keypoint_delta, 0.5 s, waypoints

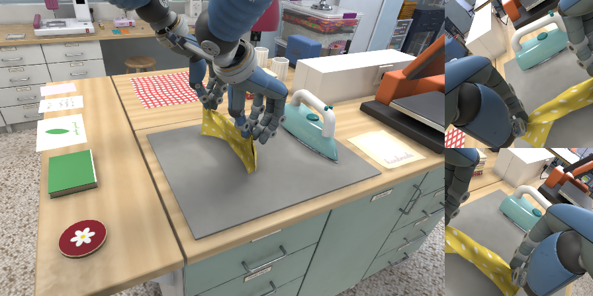R 88 394 645, -2 100 3, 78 -1 63, 0, tips 26 70 194, 37 91 199, 8 88 197, -22 88 194. L -23 395 803, 2 100 -2, -85 1 -52, 0, tips 28 -72 194, 37 -89 200, 8 -85 197, -22 -85 194. Camera 1382, 3 58 82, 100 -5 0

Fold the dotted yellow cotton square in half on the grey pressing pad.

R427561449501501500501500500t503517493i499485494m500497498r500500500 L427560450501500498501500498t502483493i499517494m501503499r500500500
